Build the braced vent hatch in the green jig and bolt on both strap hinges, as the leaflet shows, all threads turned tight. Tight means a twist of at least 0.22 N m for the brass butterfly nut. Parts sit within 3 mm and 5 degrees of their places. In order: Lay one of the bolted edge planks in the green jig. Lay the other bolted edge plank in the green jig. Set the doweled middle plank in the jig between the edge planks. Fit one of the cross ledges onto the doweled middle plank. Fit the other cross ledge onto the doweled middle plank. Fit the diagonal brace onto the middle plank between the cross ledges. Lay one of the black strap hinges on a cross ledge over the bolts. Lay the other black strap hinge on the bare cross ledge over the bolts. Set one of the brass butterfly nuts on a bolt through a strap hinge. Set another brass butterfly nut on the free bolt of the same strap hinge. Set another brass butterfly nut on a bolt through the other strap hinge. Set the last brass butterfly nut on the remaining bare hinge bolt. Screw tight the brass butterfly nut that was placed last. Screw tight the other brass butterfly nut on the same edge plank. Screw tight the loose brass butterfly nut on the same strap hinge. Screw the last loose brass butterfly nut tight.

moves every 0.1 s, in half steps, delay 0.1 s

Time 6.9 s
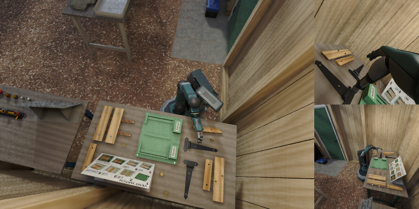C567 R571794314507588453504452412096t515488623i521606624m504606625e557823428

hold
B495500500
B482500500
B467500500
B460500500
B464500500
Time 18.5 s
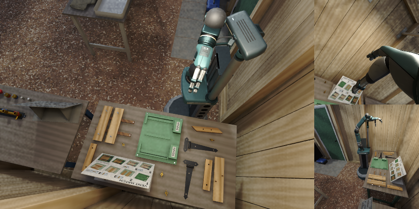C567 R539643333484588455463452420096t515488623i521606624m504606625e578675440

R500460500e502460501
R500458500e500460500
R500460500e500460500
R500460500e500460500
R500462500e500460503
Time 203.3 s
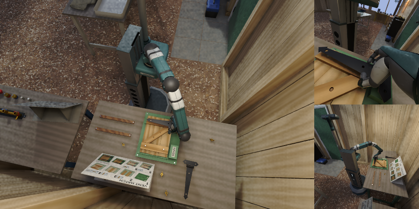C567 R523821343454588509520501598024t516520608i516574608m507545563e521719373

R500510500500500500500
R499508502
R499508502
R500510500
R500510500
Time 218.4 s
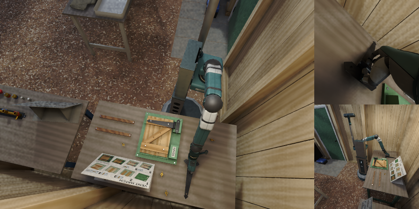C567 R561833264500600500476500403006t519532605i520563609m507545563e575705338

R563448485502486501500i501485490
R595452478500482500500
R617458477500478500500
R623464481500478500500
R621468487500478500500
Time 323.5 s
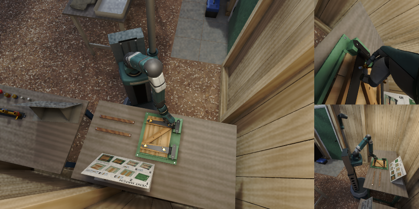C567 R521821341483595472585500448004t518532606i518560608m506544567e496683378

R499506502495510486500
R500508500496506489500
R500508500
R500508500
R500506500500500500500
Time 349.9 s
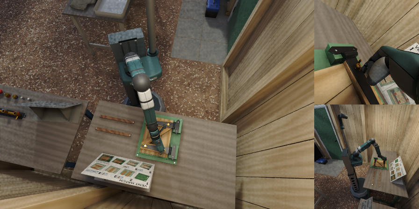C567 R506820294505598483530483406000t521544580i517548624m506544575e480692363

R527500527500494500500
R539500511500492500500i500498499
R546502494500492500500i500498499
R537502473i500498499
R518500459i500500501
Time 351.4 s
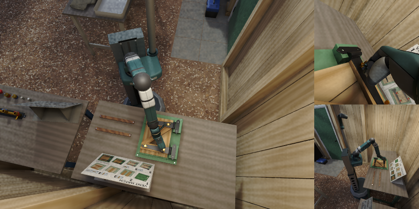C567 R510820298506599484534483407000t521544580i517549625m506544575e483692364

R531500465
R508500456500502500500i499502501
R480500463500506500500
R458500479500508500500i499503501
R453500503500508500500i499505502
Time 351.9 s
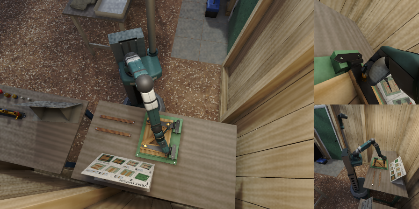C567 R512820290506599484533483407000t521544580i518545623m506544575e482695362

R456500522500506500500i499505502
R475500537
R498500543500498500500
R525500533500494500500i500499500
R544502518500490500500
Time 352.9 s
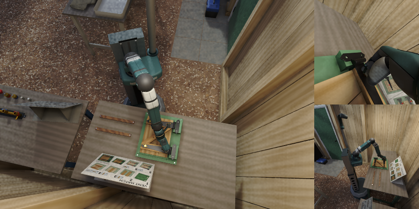C567 R515821292506599484535483408000t521544580i518545623m506544575e484695362

R455498487500508500500
R454500511498508499500i499505502
R460500530i499506502
R485500541500500500500i499503501
R509502542502496501500
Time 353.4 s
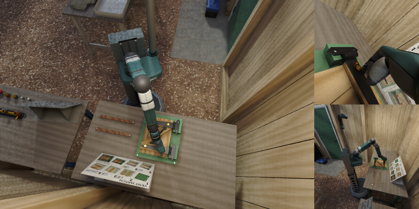C567 R505820293505598483529482406000t521544580i517551625m506544575e480693362

R531502528502492501500
R547500510500490500500i500497499
R544500490500492500500i500498499
R533502475i500499500
R514500471i500501500
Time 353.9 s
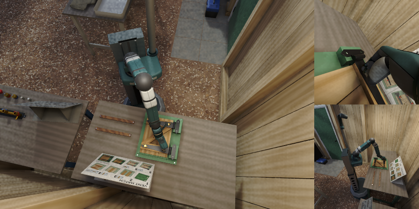C567 R514821296506599484535483408000t521544580i518545623m506544575e484694363

R498500476500502500500
R495500486i499504501
hold
R500500497i499504502
Ri499504502
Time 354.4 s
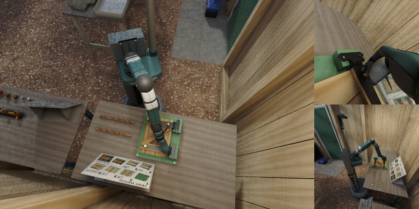C567 R514821293506599484535483408000t521544580i518544623m506544575e484695362

hold
Ri499505501
R497498498
R495498494i499505501
R494500491498502499500
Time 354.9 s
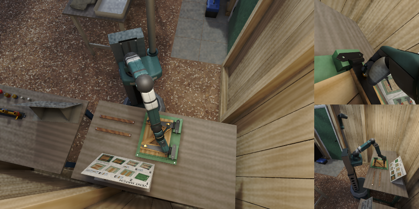C567 R514821292506599484534483408000t521544580i517546624m506544575e484695362

R492500491
R490500493500502500500i499506502
R489500494
R487500498500502500500i499506502
R486500499500502500500
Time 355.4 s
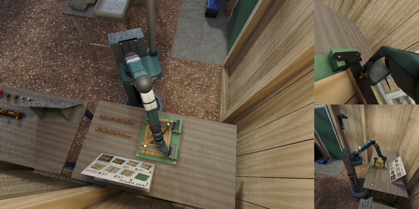C567 R512821290506598483533483407000t521544580i517550625m506544575e482695362

R487500501500502500500i499501500
R487500501500502500500i499501500
R488500503500502500500
R489500504i500496499
R488500506500502500500i501494498
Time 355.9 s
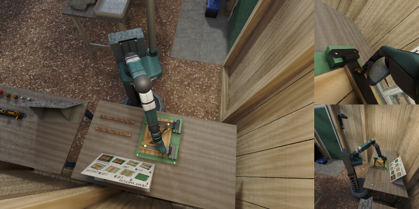C567 R509821290505598483531482407000t521544580i516554626m506544575e481695362

R490500507
R493500510i500496499
R494500511
R496500512
R496500512i500497499
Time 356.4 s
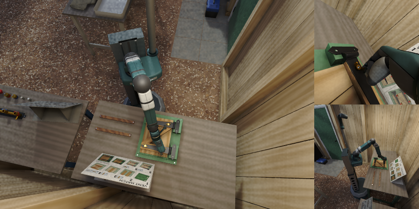C567 R507821292505598483530482406000t521544580i516552626m506544575e480694362

R498500513i501495498
R502500514
R506500512500498500500i500496499
R507500510
R508498509500498500500
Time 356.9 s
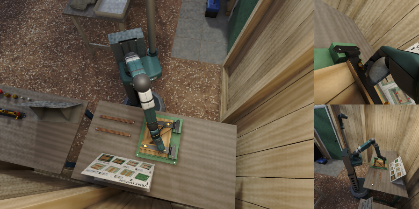C567 R507821295505598483531482406000t521544580i517551625m506544575e481693362

R512500507i501494498
R514500505500498500500i501492497
R500500500500500500500
hold
hold
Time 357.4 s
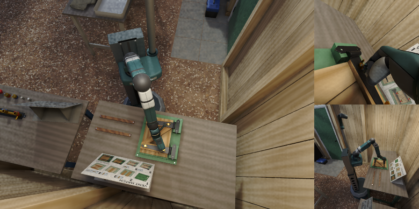C567 R507821296505598483531482407000t521544580i517547624m506544575e481693363

R502498501
hold
hold
hold
R505498504500498500500
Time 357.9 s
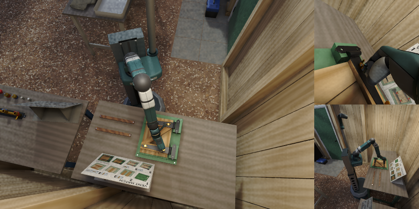C567 R507821296505598483531482407000t521544580i517547624m506544575e481693363

R510498507
R512500507500498500500
R514500505500496500500i501496498
R515498503
R516498502500496500500
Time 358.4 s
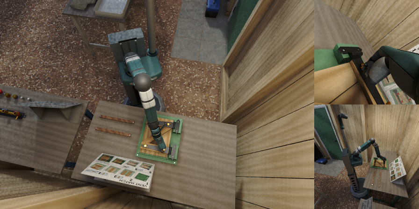C567 R508821297505598483533483407000t521544580i517547624m506544575e482693363

R519500501
R502500501500500500500
R499500504i501496498
Ri501495498
R501498498i501496498
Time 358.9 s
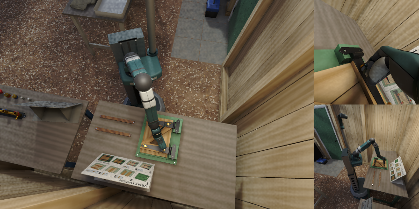C567 R510821298505599484533483407000t521544580i519542621m506544575e482692363

Ri501495498
R498500499i499503502
Ri499507504
R496500505
R495498506i499506502
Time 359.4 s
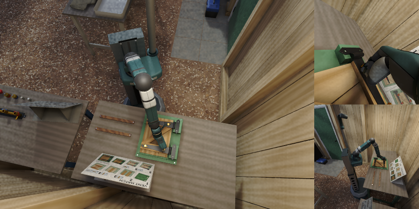C567 R509821298505599484533483407000t521544580i519544623m506544575e482692363

R496500505
R499500502500500500500
R503500500i499502501
R507500498i499502501
R507500498500498500500
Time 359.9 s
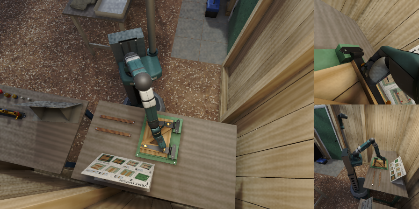C567 R509821298505598483533483407000t521544580i518546624m506544575e482692364

R507500498
R508500499i500502501
R511500498
R511500498500498500500i499504501
R511500496
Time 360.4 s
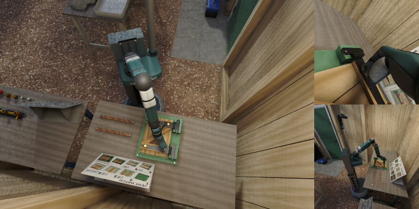C567 R510821298506599484534483408000t521544580i518544623m506544575e483692364

Ri499507503
Ri498509503
hold
Ri499507502
hold
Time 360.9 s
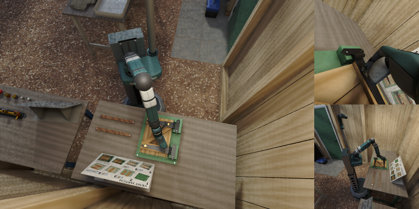C567 R511821298505599484535483408000t521543580i518544623m506544575e483692364

hold
R506500495i499508503
R509500492
Ri498509503
R509500492i498511503
R510500490i498512504
R510500490i498513504
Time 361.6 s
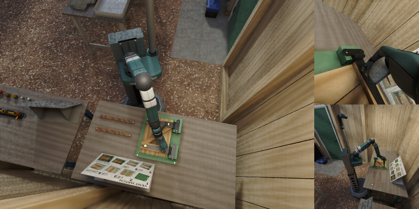C567 R511821298505599484535483408000t521543580i518543623m506544575e483693364

R508500489i497515504
R509500492
hold
hold
hold
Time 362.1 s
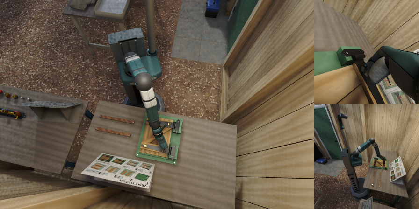C567 R511821298506599484535483408000t521543580i518543623m506544575e483693364

R508500489i497516505
R509500487
R509500487i497519505
R509500487
R509502487i496522506
R509502484i496523507
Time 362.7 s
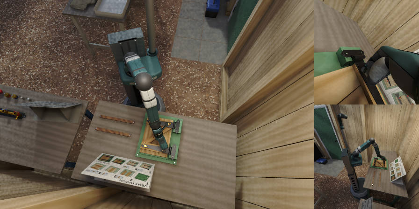C567 R512821297506599484535483408000t521544580i519541621m506544575e484693363

hold
Ri496525507
Ri496525507
Ri496526507
hold
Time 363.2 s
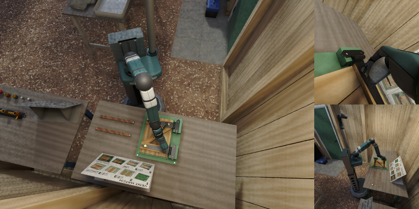C567 R512821297506599484535483408000t521544580i518542622m506544575e484693363

R508502486i496526506
Ri496527506
Ri496528506
Ri496530505
R506502485
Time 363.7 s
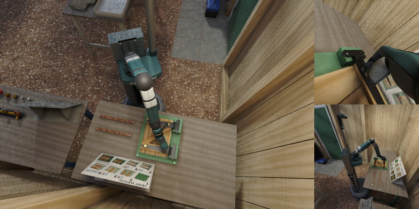C567 R512821297506599484535483408000t521544580i518543623m506544575e484693363

R502502484i496531505
R493500482
R489500482497502500500i496532505
R489498482498504499500
R492484484i495531504
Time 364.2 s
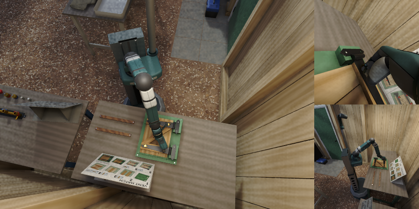C567 R510821297505599484534483407000t521544580i518547624m506544575e483693363

R492470484
R470466483498506499500
R442470487500512500500i501492499
R419476488500516500500i503482498
R407484488500518500500i503483497
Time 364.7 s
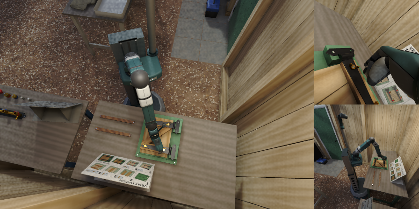C567 R499813293504598483526483405000t521544580i515561628m506544575e476687365

R403490493500518500500i502490498
R407490501500518500500i500495499
R421492513500514500500i500495499
R435496524499512502500
R451500529500508500500
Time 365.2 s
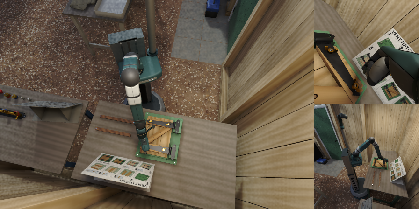C567 R479811294502598482512482402000t521544580i517549625m506544575e467684366

R467506531502506501500
R479514522
R489518512
hold
R499504502
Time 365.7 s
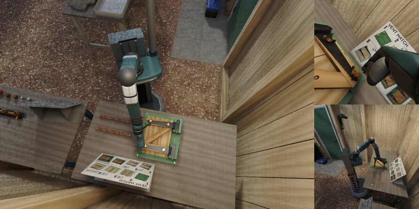C567 R472814299500599483509483402000t521544580i517546624m506544575e463683366

hold
hold
R498500499
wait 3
R500512500500502497500
R500524497
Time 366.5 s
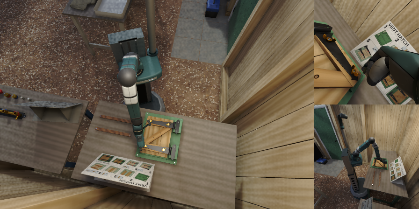C567 R472814299501598483509483402000t521544580i517546624m506544575e463684365

R500526497
R499524502
R496516509500502500500
R491506518
R497502530
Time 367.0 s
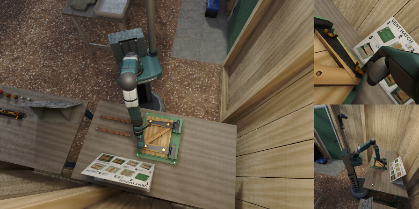C567 R471820300501598483507483402000t521544580i517546624m506544575e463688362

R511500536500498500500
R532500524500494500500
R546500504500490500500
R545502483500490500500
R533500465500494500500
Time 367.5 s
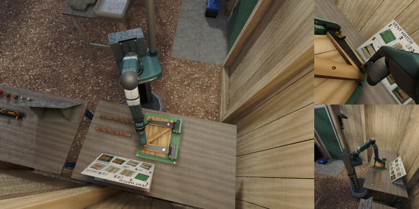C567 R476820305502598483511483402000t521544580i517546624m506544575e466687363

R509500457500500500500
R482500460500504500500
R461500479500508500500
R450500500500510500500
R458500524500508500500i499504501
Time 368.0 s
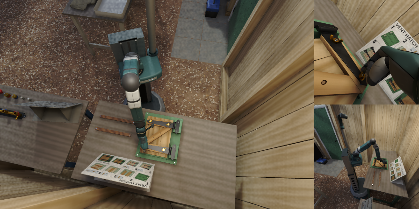C567 R477820297502599483510483402000t521544580i518545624m506544575e466689362

R472502539500506500500i499504501
R496502542500500500500i499504501
R523500537500494500500
R541500518500490500500
R548500496500490500500
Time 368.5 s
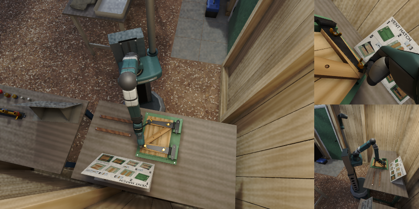C567 R472820305502598483508483402000t521544580i517550625m506544575e464688363

R541500475500492500500
R525500459
R499500457500502500500
R473500465500506500500i499505501
R457500488500510500500
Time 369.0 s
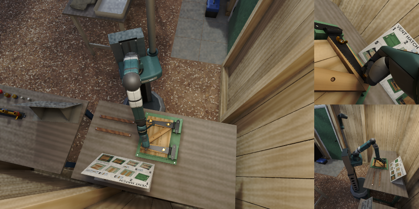C567 R480820299503598483513483402000t521544580i518546624m506544575e467689362

R451500509500510500500i499505502
R461500529500508500500i499506502
R482502541
R508502540500498500500i500501500
R530500530500492500500i500500499
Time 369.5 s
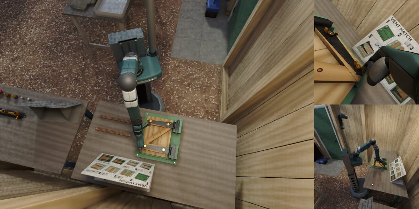C567 R471820303502598483506483402000t521544580i516554626m506544575e463688362

R544500508500490500500i500498499
R549500487500488500500i501497499
R539500467
R516500455i500503501
R487500461500504500500i499503501
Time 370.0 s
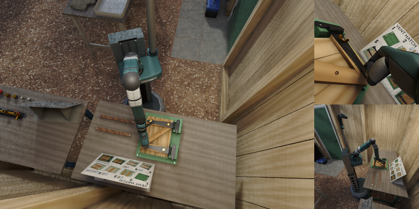C567 R480821301503598483513483402000t521544580i518545623m506544575e468689362

R465500474500508500500
R455500497500510500500i499504501
R454500518500510500500
R469500535i499504501
R490502544i499505501
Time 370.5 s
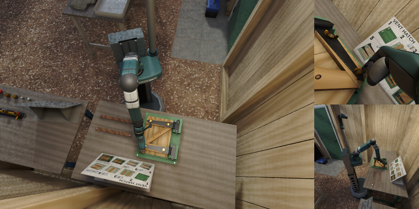C567 R471820299502598483506483402000t521544580i517548624m506544575e463689362

R517502537500496500500
R539500521500490500500
R542500501500490500500
R538500486500492500500
R525500476
